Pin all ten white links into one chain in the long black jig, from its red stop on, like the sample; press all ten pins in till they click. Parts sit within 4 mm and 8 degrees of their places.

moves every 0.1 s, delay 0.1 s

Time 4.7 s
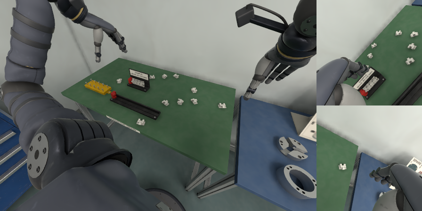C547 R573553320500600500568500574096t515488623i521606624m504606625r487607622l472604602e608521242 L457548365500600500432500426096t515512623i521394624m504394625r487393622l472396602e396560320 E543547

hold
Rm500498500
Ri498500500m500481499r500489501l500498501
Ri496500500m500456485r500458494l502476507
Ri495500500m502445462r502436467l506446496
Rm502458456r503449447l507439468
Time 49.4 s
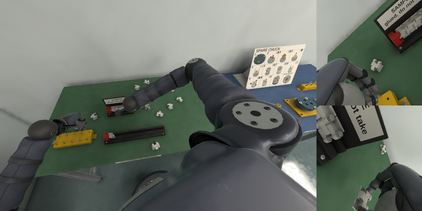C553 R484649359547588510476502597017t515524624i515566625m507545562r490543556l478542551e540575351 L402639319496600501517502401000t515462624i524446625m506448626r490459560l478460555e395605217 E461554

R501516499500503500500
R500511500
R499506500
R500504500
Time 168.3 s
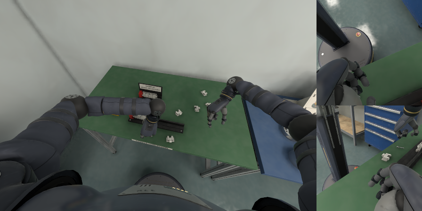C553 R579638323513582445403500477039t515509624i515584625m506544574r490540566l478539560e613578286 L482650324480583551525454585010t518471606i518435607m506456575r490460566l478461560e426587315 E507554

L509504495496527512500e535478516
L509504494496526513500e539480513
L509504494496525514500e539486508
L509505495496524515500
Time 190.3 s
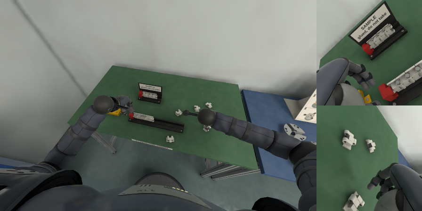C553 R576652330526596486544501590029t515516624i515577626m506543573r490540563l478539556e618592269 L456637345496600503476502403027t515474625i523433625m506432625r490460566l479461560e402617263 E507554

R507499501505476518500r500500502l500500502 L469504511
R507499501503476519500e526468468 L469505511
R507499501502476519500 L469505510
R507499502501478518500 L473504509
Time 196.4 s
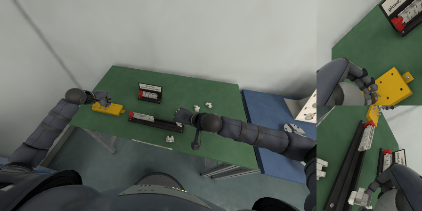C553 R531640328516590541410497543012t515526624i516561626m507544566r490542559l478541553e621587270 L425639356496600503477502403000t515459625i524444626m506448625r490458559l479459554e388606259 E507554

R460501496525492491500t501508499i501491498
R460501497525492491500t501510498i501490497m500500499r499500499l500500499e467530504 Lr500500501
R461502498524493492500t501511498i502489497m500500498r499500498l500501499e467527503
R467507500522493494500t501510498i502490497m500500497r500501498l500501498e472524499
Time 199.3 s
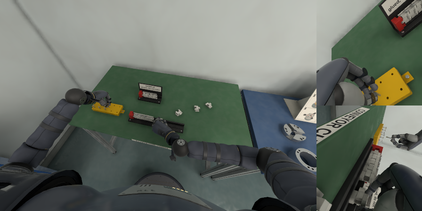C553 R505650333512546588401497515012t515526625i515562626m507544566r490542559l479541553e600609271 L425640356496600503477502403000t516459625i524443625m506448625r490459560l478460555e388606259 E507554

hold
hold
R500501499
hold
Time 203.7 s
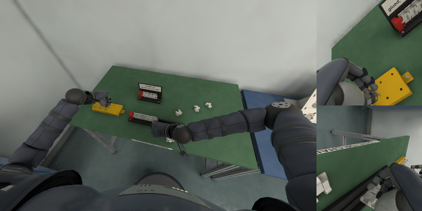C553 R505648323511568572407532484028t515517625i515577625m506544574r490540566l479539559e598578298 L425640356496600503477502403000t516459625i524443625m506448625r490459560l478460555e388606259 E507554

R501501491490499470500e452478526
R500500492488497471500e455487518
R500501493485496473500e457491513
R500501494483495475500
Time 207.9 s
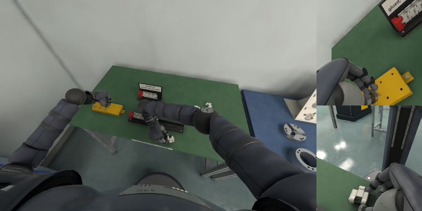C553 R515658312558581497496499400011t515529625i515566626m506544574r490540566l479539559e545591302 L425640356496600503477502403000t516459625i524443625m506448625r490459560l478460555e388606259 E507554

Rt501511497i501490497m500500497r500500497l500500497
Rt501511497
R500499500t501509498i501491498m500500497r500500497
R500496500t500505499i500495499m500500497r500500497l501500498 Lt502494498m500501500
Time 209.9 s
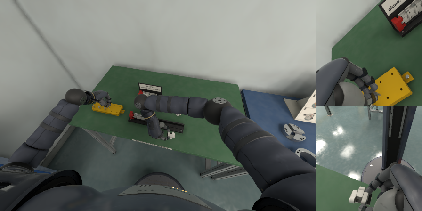C553 R514645313564576513488526404010t515529625i515565626m506544567r490541560l479540554e553584307 L425640356496600503477502403000t516459625i524443625m506447626r490459560l478460555e388606259 E507554

R499497500527510499500
R499497501527511502500r500501499
R499497501527511504500
R499498502527511505500
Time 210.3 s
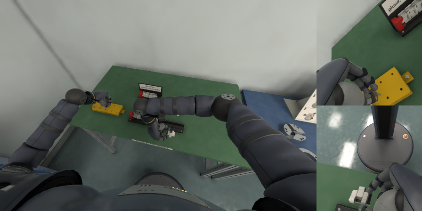C553 R514643314568566532474562425010t515529625i515565626m506544567r490541559l479540554e560580308 L425640356496600503477502403000t516459625i524443625m506447626r490459560l478460555e388606259 E507554

R499498502526510507500t501507498i501493498m500500499
R499498502526510510500t501508498i501492498l500500499
R499498502525510512500t501509497i501491497m500501498r499501498l500501498
R500499503524510513500t500510497i501490497m500501497
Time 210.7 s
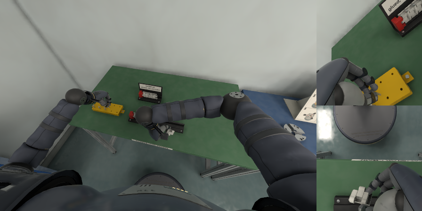C553 R514642315566559546457581460010t515530624i515565626m506544566r490541559l478541554e566578308 L425640356496600503477502403000t516459625i524443625m506447626r490459560l478460555e388606259 E507554

R500499503523509515500t500511497i501489497r500501498l500501498e519510493
R500499503523508517500m500500498r500501498
R500499503522508518500t501511497i502489497
R500499504521507519500i502488497
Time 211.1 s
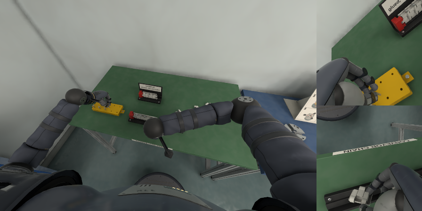C553 R513641317560556557435576495010t515530624i515565625m506545563r490543556l478542551e574581306 L425640356496600503477502403000t516459625i524443625m506447626r490459560l478460555e388606259 E507554

R500500504520505521500
R500500504519504522500
R500500505518503523500
R500500506517501523500
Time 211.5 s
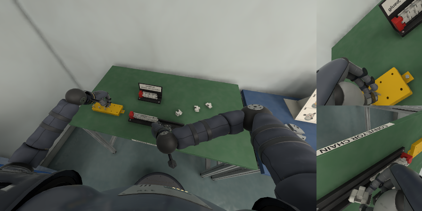C553 R512641319548555569415549519009t515530624i515565625m506545563r490543556l478542551e584586301 L425640356496600503477502403000t516459625i524443625m506447626r490459560l478460555e388606259 E507554

R500499507517499524500
R500500509516498524500
R500504513513497522500e526508479
R501510517511496518500e519506483
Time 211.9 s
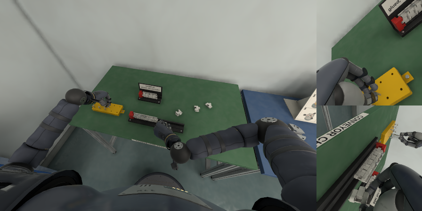C553 R511641323528551581404511526009t515530624i515565625m506545563r490543556l478542551e596592292 L425640356496600503477502403000t516459625i524443625m506447626r490459560l478460555e388606259 E507554

R501515515507496512500
R502516509503497506500
R501510504t500509498i501490497
R501503501501500500500t500505499i501494498
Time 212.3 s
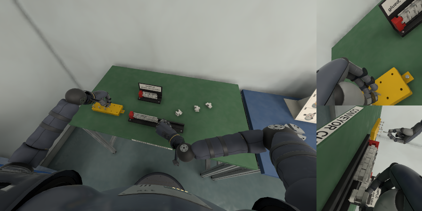C553 R511646329517548586403495522009t515530624i515565625m506545563r490543556l478542551e602594286 L425640355496600503477502403000t516459625i524443625m506447626r490459560l478460555e388606259 E507554

R500500500t500504499m500500501r500500501l501499501
Ri501495499m500500502r500499502l501499502
Rm500500503r500499503
hold
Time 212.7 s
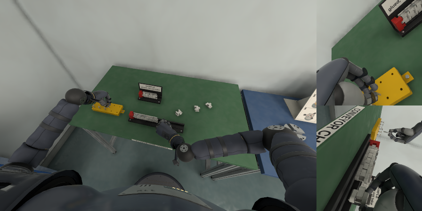C553 R511647329517547587403495522011t515529624i515565625m506545564r490542557l479541553e602594285 L425640356496600503477502403000t516459625i524443625m506447626r490459560l478460555e388606259 E507554

R501500501501498499500 L503496499
R503501504504494498500 L509489498
R504502506504493499500 L522486495
R503501506502496500500 L539489490501500499500
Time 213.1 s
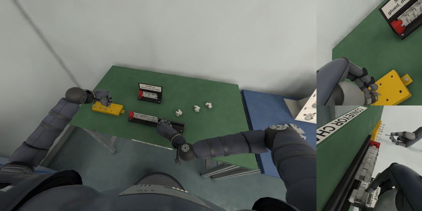C553 R512647330513544589401496516010t515529624i515565625m506545566r490542559l479541553e603594285 L428637355496600503477502403000t516459625i524443625m506447626r490459560l478460555e388606260 E507554

R502501505 L551493487
R501503503 L556495486501500499500
R500504501 L557497486501500499500t501494498i498505499m500501499
R499505500499500500500 L557498486501500499500
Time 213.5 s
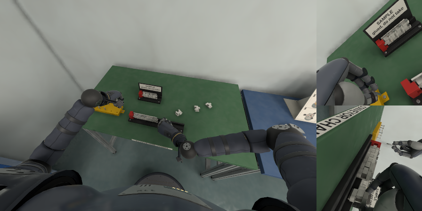C553 R513648332511543590401496514010t515529624i515565625m506545566r490542559l479541553e604593285 L449634350498600505477504403000t516459625i524443625m506447626r490459560l478460555e396612264 E507554

R500504500497500501500 L556499486501500499500t501493498i498506498r500500499
R501503501495500501500 L556499486501500498500i499506498l501499499
R501501501496500501500e500494504 L554498486i499505498
R500501500 L549498488501501499500
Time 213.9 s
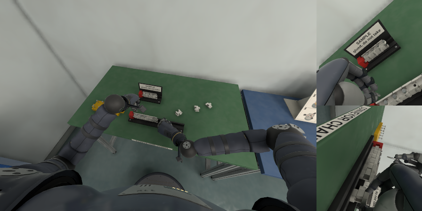C553 R513650332511547587401495515010t515529624i515565625m506545566r490542559l479541553e604593285 L473633344500600506477506403000t516459625i524443626m506447625r490459560l479459554e411621269 E507554

R500501500499500500500 L539499490
L526501494501500499500t501495498
Rt501505499i501493498 L514502496
Rt501507499i501492498 L505501498l500501501
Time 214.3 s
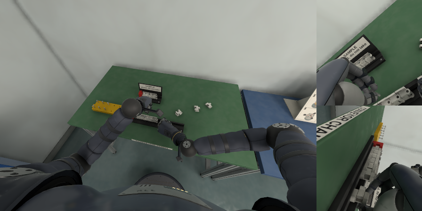C553 R512650332510548587401495515010t514530624i515565625m506545566r490542559l479541553e604592286 L488633340500600508477507403000t516459625i524443626m506447625r490459559l479459554e423625272 E507554

Ri501491498m500500499r500500499l500500499 Lr500500501
Rt501509498i501490498m500500498r500501498l500501499
Rt502510497i502489497l500501498
Rt502512497i502488497m500500498r500501498 L500502499
Rt502511497 L499506496
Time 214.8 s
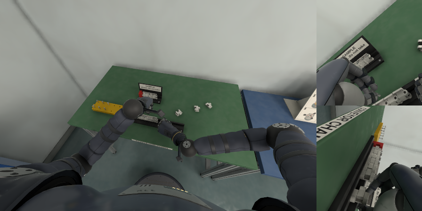C553 R513650332510548587401495515010t514530624i515565625m506545564r490543557l478541552e604592286 L489633340501600508477508403000t516459625i524443626m506447625r490459560l478460555e425625271 E507554

L498508494
L497509494
L498509496
L499508499
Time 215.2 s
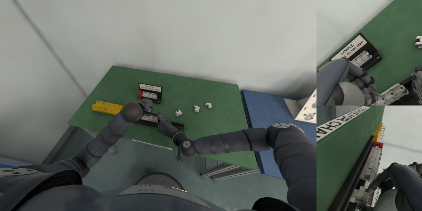C553 R513650332510548587401495515009t514530624i515565625m506544563r490543556l478542551e604592286 L488636338501600508477508403000t516459625i524443626m506447625r490459560l478460555e423625268 E507554

L499505501
L499504501
L499503501
L499503501
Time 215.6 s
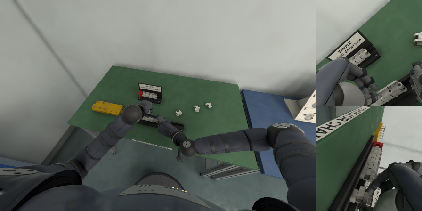C553 R513650332510548587401495515009t514530624i515565625m506544563r490543556l478542551e604592286 L488639338501600508477508403000t516459625i524443626m506448625r490459560l478460555e422626267 E507554

hold
L499502501
L499502501
L500503500t500495498
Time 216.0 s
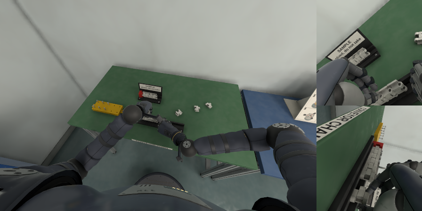C553 R513650332510548587401495515009t514530624i515565625m506544563r490543556l478542551e604592286 L487640338501600508477508403000t516459625i524443626m506448625r490459560l478460555e422626266 E507554

hold
L501502499
L500502500
hold
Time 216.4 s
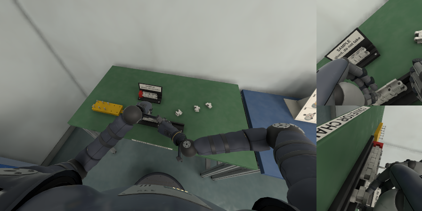C553 R513650332510548587401495515009t514530624i515565625m506544563r490543556l478542551e604592286 L487641338501600508477508403000t516459624i524443626m506448625r490459560l478460555e422626266 E507554

L500500500
hold
hold
L500501500
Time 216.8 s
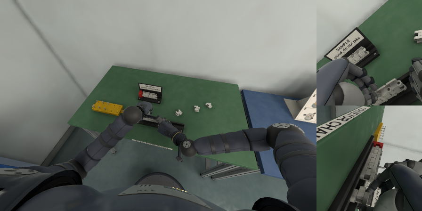C553 R513650332510548587401495515009t514530624i515565625m506544563r490543556l478542551e604592286 L487641338501600508477507403000t516459624i524443626m506448625r490459560l478460555e422626266 E507554

L500502500
L500502501
L500502501
hold
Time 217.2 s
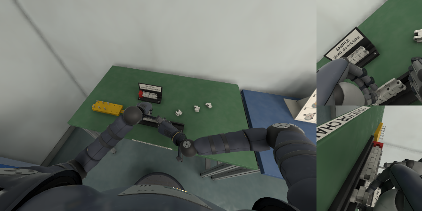C553 R513650332510548587401495515009t514530624i515565625m506544563r490543556l478542551e604592286 L487642338501600507477507403000t516459624i524443626m506448625r490459560l478460555e422626265 E507554

hold
hold
Rt501505499i501494499 L500501500t500498499i500503499m500500501
Rt500501500i500499500 Lt501500500i500501500m500501500
Rt500498500i500501500 Lt500501500i500498500m500498500
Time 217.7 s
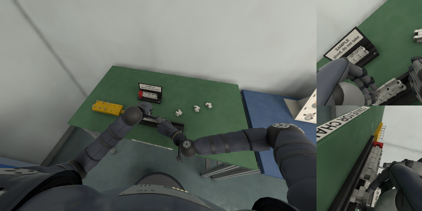C553 R513650332510548587401495515010t514530624i515565626m506544563r490543556l478542551e604592286 L487642338501600508477508403000t516459624i524443626m506448625r490459560l478460555e421626265 E507554

Rt500497500i500503500 L500499500t500502500i499497500m500497500
Rt500496500i500504500 L500495500t500504500i500496500m500495500
Rt500493500i500508500m500500502r500499502l500499501 L500490499t500509500i500492500m500490500r500500501l500500501
Rt500493500i500508499m500500506r500498504l500498504 L501490496499500501500t499512500i500488499m500484500r500500502l500501502
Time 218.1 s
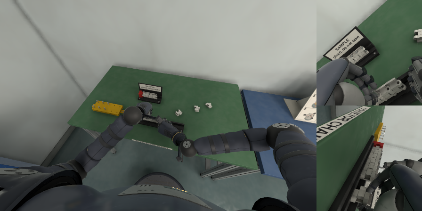C553 R513650332511549587401495515014t514527624i515568626m506544563r490543556l478542551e604592286 L487642338501600507477507403004t516462624i524439626m506446625r490459560l478460555e422626266 E507554

Rt501495500i500504500m500498507r500499503l500499503 L503493494498500503500i499489499m500484500l500501504
Ri500501500m500499507r500499506l501499505 L504497492497500503500i499492499m500488500r500500502l501501503
Rm500500505r500499505l501499504 L504499491496500503500m500493500r500500502
Rt500499500m500501504r500499505l501499504 L503502494i500502500m501500500r500500502l501500501
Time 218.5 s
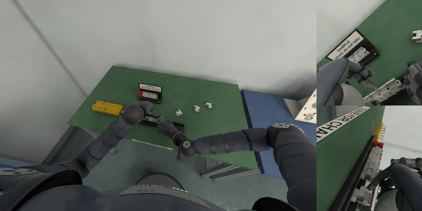C553 R513650332511548587401495515023t515520624i515575626m506543570r490541561l478540555e604592286 L488639336498600505477504403031t515473624i523426625m506428625r490459563l478461558e424626267 E507554

Rl500500502 L501505498i500507500m500505500r500500502
L500508500m500506500
R499499499r500500501l500500501 L500508500r500501501
L500508500r500501501
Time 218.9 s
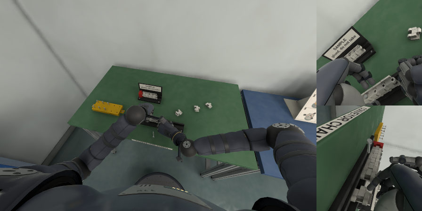C553 R513650332511548587401495515024t515520624i515575626m506544574r490540565l479539559e604592286 L489641334496600503477502403028t515474624i523431625m506431625r490459565l479461559e425626267 E507554

R500500499500499500500 L500509500
R501500499497493499500 L500509500
R501500499493487498500 L500507500
R501503498491484498500 L500506500
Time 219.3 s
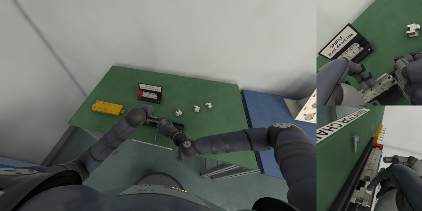C553 R512650332507550586401496511025t515520624i515575626m506544574r490540566l479539560e605590286 L489644334496600503477502403027t515474624i523432625m506432625r490460566l479461559e424627266 E507554

R501506498491483498500 L500506500
R501508498491483497500 L500505500
R500508498491485497500 Lm500500501
R496505500494491499500 L500499500i501500501
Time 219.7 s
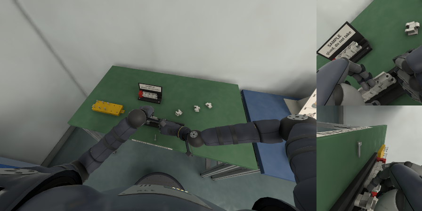C553 R512653331489560579401500487025t515520624i515575626m506544574r490540566l479539560e609581289 L489646334496600503477502403026t515474624i523433625m506433624r490460566l479461559e424627265 E507554

R491502503498496500500 L500494500m500499501
R487500504 L500487500
R487500504 L499482500
R487500503e487498511 L492483503
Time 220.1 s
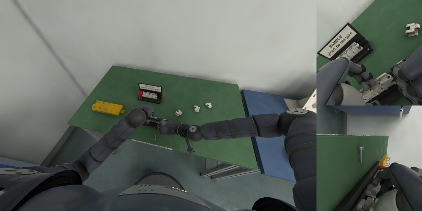C553 R508654331483564574403500478024t515520624i515575626m506544574r490540566l479539560e606578292 L489644334496600503477502403026t515473624i524433626m506433625r490460566l479461559e424627265 E507554

R488500503e487497511 L484487508
R490500503e491499507 L469494516
R493500502e493501504 L455499522
R495500502e495501503 L448502525
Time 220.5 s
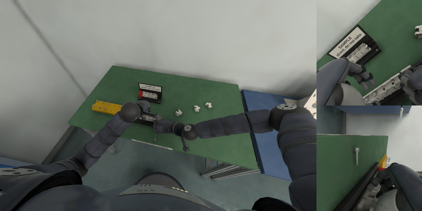C553 R504654332483564575402500478024t516520624i515575626m506544574r490540566l479539560e602578296 L482638338496600503476502403026t515473624i524433626m506433625r490460566l479461559e420625268 E507554

R497500501e498500501 L447503526
R503499500e503500498 L447504526
R509498498500500500500t498500500 L446504527
R512492494t498500500 L446503526
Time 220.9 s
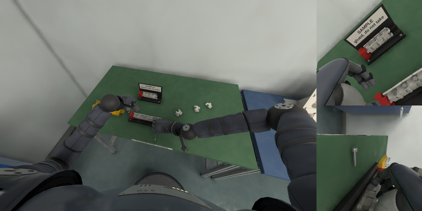C553 R503654332483564575402500478025t516520624i515575626m506544574r490540566l479539560e601578296 L459639349496600503476502403026t515473624i524433626m506433625r490460566l479461559e405618267 E507554

R511486491 L447502526
R507489493 L447503526
Rt501500500 L447503526
L452505524
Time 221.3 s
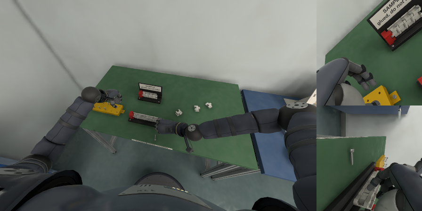C553 R507649329483564575402500478024t514520624i515575626m506544574r490540566l479539560e606574295 L436641360496600502476501403026t515473624i524433626m506433625r490460566l479461559e394610267 E507554

L459507520
L473510513
L487511506
L496508501
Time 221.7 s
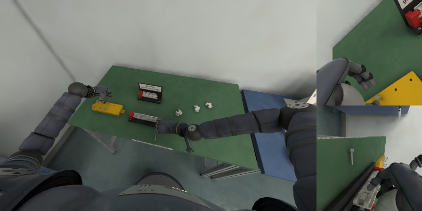C553 R507649329483564575402500478024t515520624i515575626m506544574r490540566l479539560e606574294 L419644369497600502476502403026t515473624i524433626m506433625r490460566l479461559e391605269 E507554

hold
hold
hold
R505491497499503500500t500497500i500503500 L500505500t500495500i500506500m500505500
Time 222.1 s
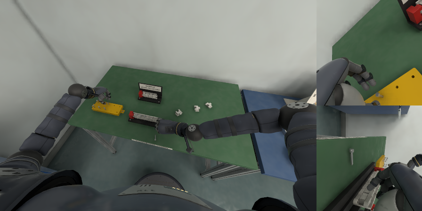C553 R507649329483564575402500478024t515520624i515575626m506544574r490540566l479539560e606574294 L418646369497600503476502403026t515473624i524433626m506433625r490460566l479461559e391606268 E507554

R511482495497506499500 L501509500
R515480497494513499500t500497500i500502500 L501511500t500495500i500506500m500505500
R516483501491521500500 L500510500t500495500i499507500m500506500
R516490505489526500500e497488506 L500508500t500496500i500506500m500505500
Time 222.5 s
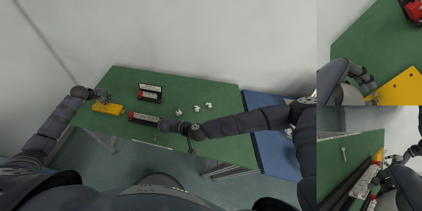C553 R512643328494569572400500492029t515517624i515577626m506544574r490540566l479539560e608568295 L418649369496600503477502403015t515468624i524439626m506438626r490460566l479461559e391607268 E507554

R515495507488527500500e493493507 L500505500t500496500i500507500m500506500
R514498509489527502500e494498505 L500503500500500501500t500495500i500507500m500506500
R513500509489527503500 Lt500495500m500506500
R513501510489527504500 Lt500495500m500506500
